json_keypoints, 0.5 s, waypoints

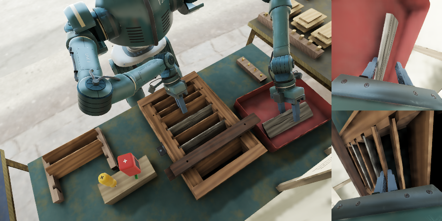R 383 -23 58, 62 0 -79, -79 0 -62, 7. L 628 312 40, 66 -7 -75, 74 -7 67, 50. Base. Camera 708 -236 743, -46 19 -87, 51 86 -8
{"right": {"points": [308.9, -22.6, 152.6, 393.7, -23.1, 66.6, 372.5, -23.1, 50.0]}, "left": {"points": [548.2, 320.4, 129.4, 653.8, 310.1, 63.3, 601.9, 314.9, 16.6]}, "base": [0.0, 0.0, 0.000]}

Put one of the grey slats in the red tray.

{"right": {"points": [318.5, -23.5, 140.7, 400.7, -23.9, 52.7, 384.7, -23.9, 40.1]}, "left": {"points": [548.2, 320.5, 129.6, 653.8, 310.1, 63.5, 601.8, 314.9, 16.8]}, "base": [0.0, -0.1, 0.000]}
